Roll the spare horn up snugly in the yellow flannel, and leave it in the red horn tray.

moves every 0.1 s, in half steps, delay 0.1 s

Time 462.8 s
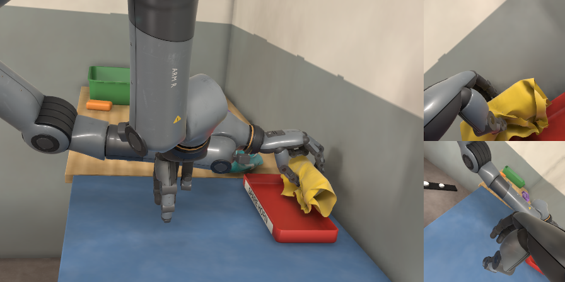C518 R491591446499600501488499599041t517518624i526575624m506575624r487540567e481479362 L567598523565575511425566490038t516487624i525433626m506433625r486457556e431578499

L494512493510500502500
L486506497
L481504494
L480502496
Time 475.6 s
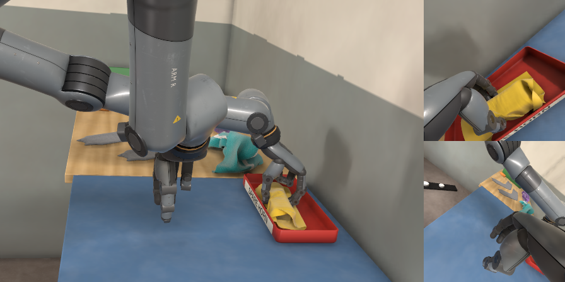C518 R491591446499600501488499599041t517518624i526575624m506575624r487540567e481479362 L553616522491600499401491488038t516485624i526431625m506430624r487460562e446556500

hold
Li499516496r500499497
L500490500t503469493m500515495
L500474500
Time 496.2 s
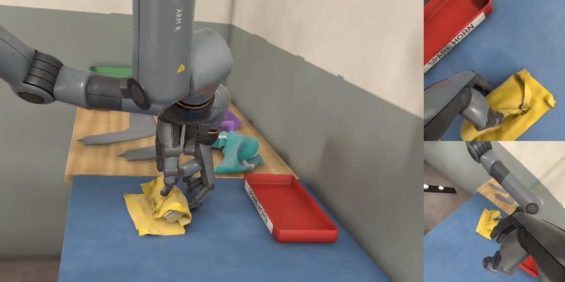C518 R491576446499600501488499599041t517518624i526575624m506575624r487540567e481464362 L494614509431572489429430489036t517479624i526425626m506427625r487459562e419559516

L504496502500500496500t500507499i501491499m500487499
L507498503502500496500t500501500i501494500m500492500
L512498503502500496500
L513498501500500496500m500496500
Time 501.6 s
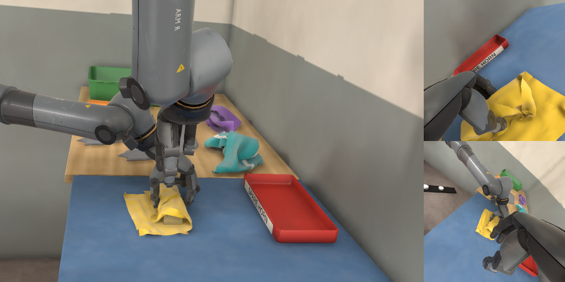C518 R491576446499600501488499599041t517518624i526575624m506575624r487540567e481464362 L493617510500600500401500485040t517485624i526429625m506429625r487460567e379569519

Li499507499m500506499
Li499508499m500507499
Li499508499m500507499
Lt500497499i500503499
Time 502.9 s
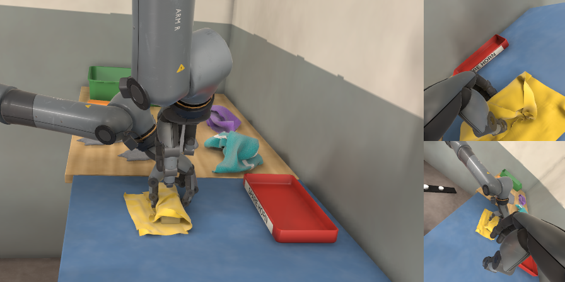C518 R491576446499600501488499599041t517518624i526575624m506575624r487540567e481464362 L493617510500600500401500485038t516489623i525434625m506434625r487460561e379569519

Lr500499497
Li499517495
L502494501
L504482502r500499499
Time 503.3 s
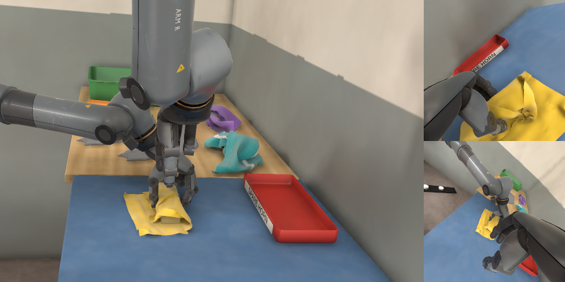C518 R491576446499600501488499599041t517518624i526575624m506575624r487540567e481464362 L493617510500600500401500485038t516489624i525434625m506434625r487459558e379569519

L510474502m500515495
L514470502r500499499
L519472501m500515494
L523476503i499518495
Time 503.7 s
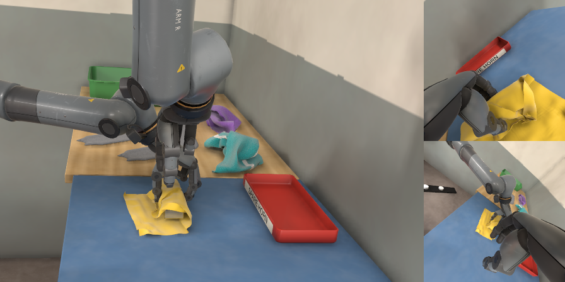C518 R491576446499600501488499599041t517518624i526575624m506575624r487540567e481464362 L495613510500600500401500485038t516489624i525435625m506434625r486458556e381568520

L526486504
L526496504t503467493
L525502502t503466493m500516494
L524504504
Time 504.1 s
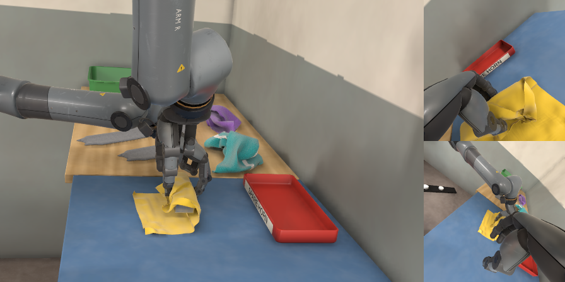C518 R491576446499600501488499599041t517518624i526575624m506575624r487540567e481464362 L500611511500600500401500485038t516489624i525435626m506434625r486457556e387568520

L518502503
L509500499i498518494
hold
hold
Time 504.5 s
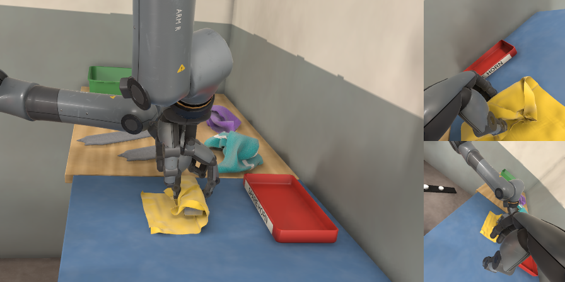C518 R491576446499600501488499599041t517518624i526575624m506575624r487540567e481464362 L504612511500600500401500485038t516489624i525435626m506434626r486457556e391568519

hold
hold
L506506502
L514514503
L516516502
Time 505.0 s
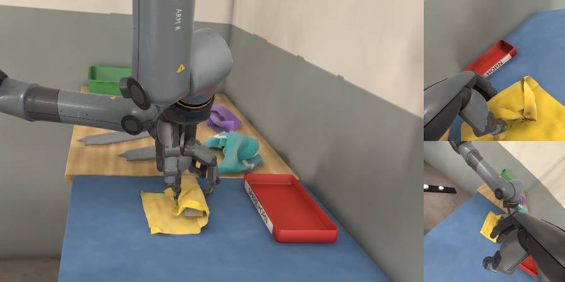C518 R491576446499600501488499599041t517518624i526575624m506575624r487540567e481464362 L505613511500600500401500485038t516489624i525435626m506434626r486457556e391569519

L517514501
L513512501
L510508502
L506504500
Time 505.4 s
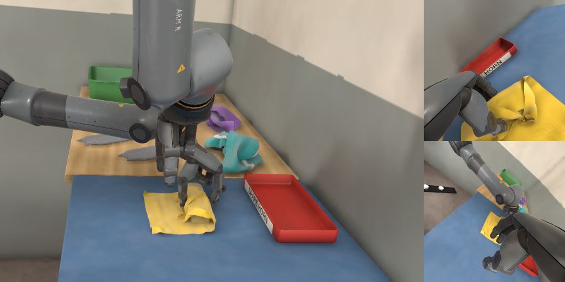C518 R491576446499600501488499599041t517518624i526575624m506575624r487540567e481464362 L508616512500600500401500485038t516489624i525435626m506434626r486457556e394569518

hold
hold
Rt500498500i500502500m500502500 L500502500
Lt502474496i499509497m500508496r500501503
Lt501490499i501493499m500492499r500501505
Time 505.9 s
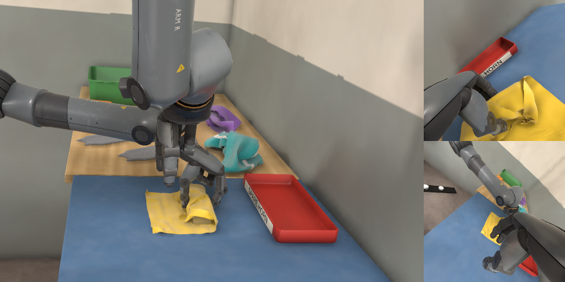C518 R491576446499600501488499599042t517517624i526576624m506576624r487540567e481464362 L509617512500600500401500485038t516489624i525435626m506434626r486458556e395569517

Lt501501500i502484499m500482499r500503507
L500500500t501504500i502481499m500482499r500502507
Lt500507500r500500506
Lt500504500i501494500m500496500r500499503
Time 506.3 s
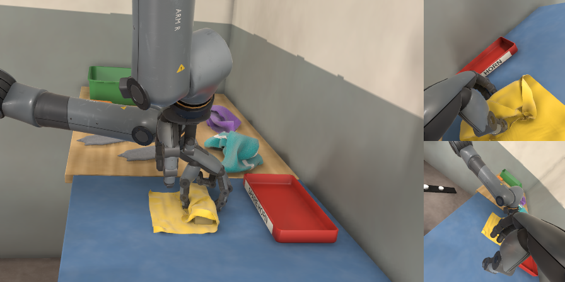C518 R491576446499600501488499599044t517516624i526577624m506577624r487540567e481464362 L509617512500600500401500485057t517490624i527417625m506416624r487460565e395569517

Lt500501500i500499500
Li500501500
L498500499
hold
L496500498
L496500500
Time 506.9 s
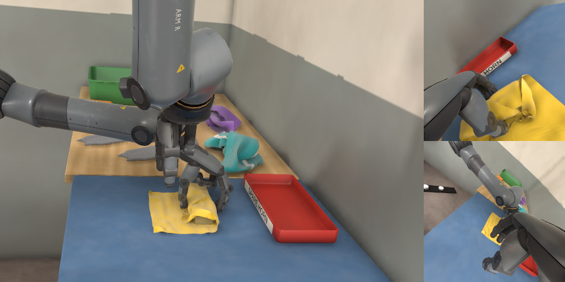C518 R491576446499600501488499599044t517516624i526577624m506577624r487540567e481464362 L509617512500600500401500485061t517492624i527415625m506414625r487460567e395570517

L496500500
L496498500
L496498498
L496496498
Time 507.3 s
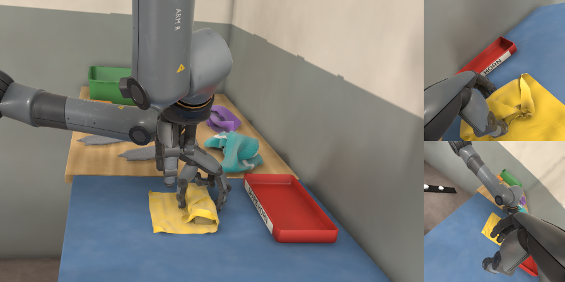C518 R491576446499600501488499599044t517516624i526577624m506577624r487540567e481464362 L508617512500600500401500485061t517492624i527415625m506414625r487460567e394570518

L498476499
L497454501
L494448504500506500500
L488452504500516500500
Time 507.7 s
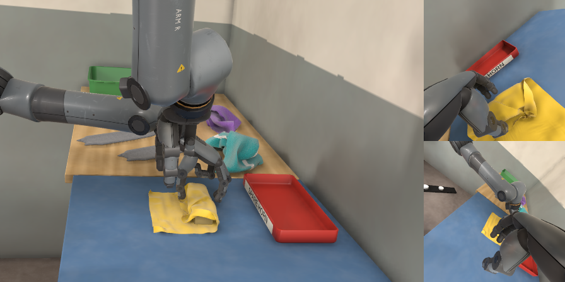C518 R491576446499600501488499599044t517516624i526577624m506577624r487540567e481464362 L507611512500600500401500485061t517492624i527415625m506414625r487460567e393568519

L479460509500534500500
R498502504502500501500 L474472511500552500500
R494508519512500503500 L468478515498560499500
R496514537522498505500 L466480514498560499500
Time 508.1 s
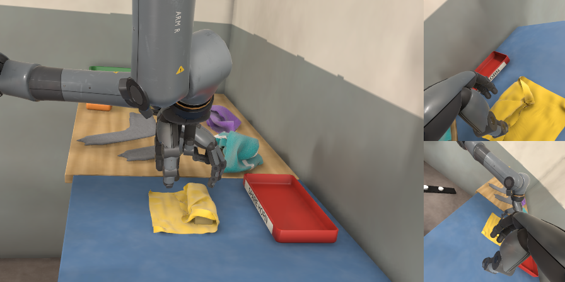C518 R490577447499600503488497599044t517516624i526577624m506577624r487540567e482465362 L502603514500600500401500515061t517492624i527415625m506414625r487460567e390561526

R501520546526500504500 L469482511498556499500
R500522552529502503500 L472482510497552501500
R502524559521502502500 L471484514499552502500
R496528574503502499500 L466482514500556500500
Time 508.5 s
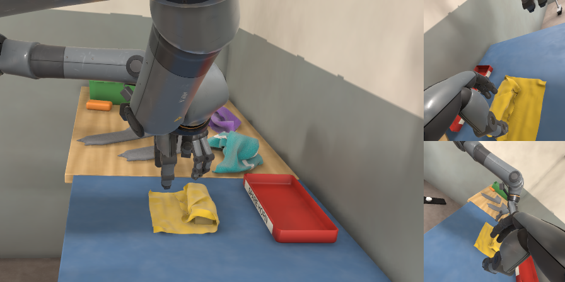C518 R490581458496598521488479597044t517516624i526577624m506577624r487540567e493493348 L495599516500600500416500554061t517492624i527415625m506414625r487460567e387552532

R489532591488500497500 L463482517498560499500
R487534594482500497500e509490625 L463482517497562501500
R490532589482500497500 L465482516497560501500
R492528579483500495500 L467482512498558499500
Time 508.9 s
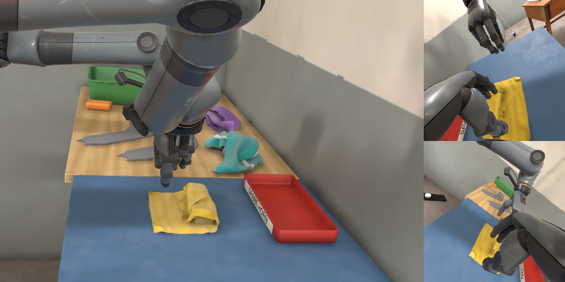C518 R489589477498599512488488599044t517516624i526577624m506577624r487540567e498500366 L488595520500600500448501585061t517492624i527415625m506414625r487460567e389548534

R492522566484500496500 L470484509500550500500
R493516549488500497500 L477488508499538502500
R496510531 L485492505499524502500
R500504515 L495496502
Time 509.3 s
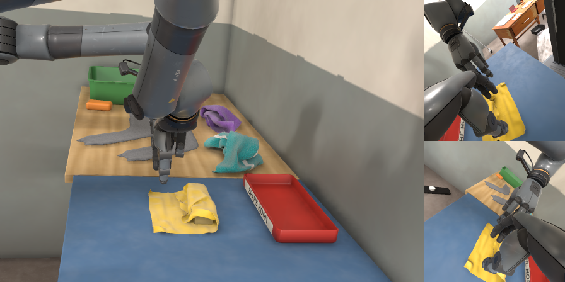C518 R487593489499600501488499599044t517516624i526577624m506577624r487540567e492492392 L482592522501600499479501598061t517492624i527415625m506414625r487460567e393546535

hold
hold
Rm500501500
R498502499 L498504499
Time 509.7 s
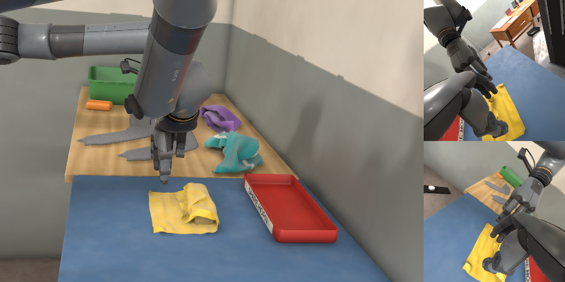C518 R488594490500600501488499599044t517516624i526577624m506576624r487540567e491492394 L482592522500600499481501598061t517492624i527415625m506415625r487460567e394545535

R500516500498500499500e501518498 L500516500e502512501
R500532500e500534500 L501534498e502530501
R500546500e502546501 L501546498e500542500
R500550500e503550499 L500550500e501544498
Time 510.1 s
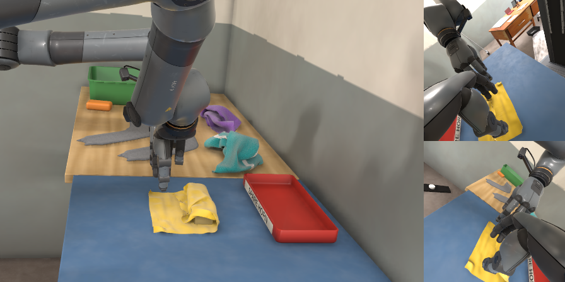C518 R488599490500600501488499599044t517516624i526577624m506577624r487540567e491497394 L482597522500600499481501598061t517492624i527415625m506415625r487460567e394548535

R500546500e503546499 L500546500e501542498
R500538500m500501500e500538500 L498538499e502538501
R498522499e496522500 L498522499e501532503
R498508499e496508500
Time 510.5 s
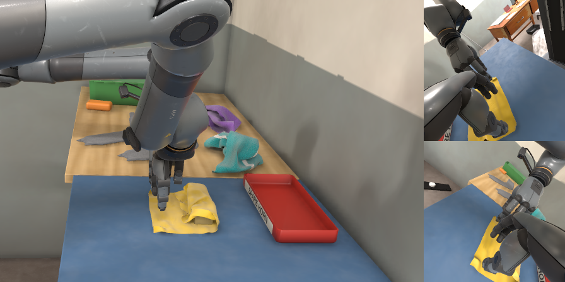C518 R488608490500600501488499599044t517516624i526577624m506577624r487540567e492507394 L482606522500600499481501598061t517492624i527415625m506415625r487460567e394558535

Re497498501
hold
Rm500501500 L501502498
hold
